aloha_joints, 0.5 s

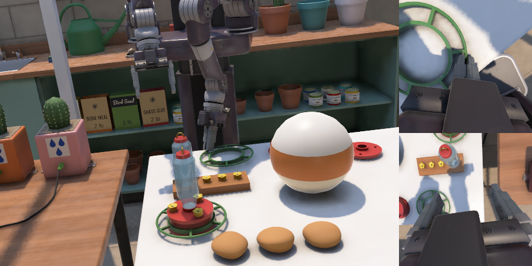R joints -18 30 18 102 -3 4 3, 526 -38 278, 42 14 -90, 30 -95 0, 94. L joints -22 69 25 111 -1 -48 -19, 350 71 20, 37 -16 -92, -64 -76 -12, 6. Torso joints 772. Camera 1797 337 616, -92 -19 -34, -16 98 -11
[-0.381, 1.198, 0.441, 1.934, -0.014, -0.845, -0.333, 0.06, -0.317, 0.523, 0.307, 1.773, -0.054, 0.075, 0.061, 1.00, 0.772]

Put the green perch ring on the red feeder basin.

[-0.349, 1.072, 0.449, 2.045, -0.014, -0.841, -0.335, 0.00, -0.317, 0.523, 0.308, 1.773, -0.054, 0.075, 0.061, 1.00, 0.772]
